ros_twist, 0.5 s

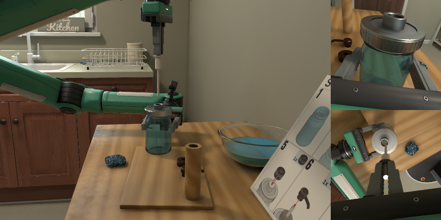R 624 -22 306, 0 0 -100, -68 -73 0, 8. L 626 -19 86, -61 -79 -11, -79 61 -1, 76. Base. Camera 295 -799 343, 40 89 -24, 91 -41 1

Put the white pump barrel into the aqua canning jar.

right_twist: {linear: {x: 0.001, y: 0.008, z: -0.012}, angular: {x: -0.01, y: 0.00, z: 0.01}}
right_gripper: {position: 0.000}
left_twist: {linear: {x: 0.000, y: -0.001, z: 0.000}, angular: {x: 0.00, y: 0.00, z: 0.00}}
left_gripper: {position: 0.066}
cmd_vel: {linear: {x: 0.000, y: 0.000}, angular: {z: 0.000}}
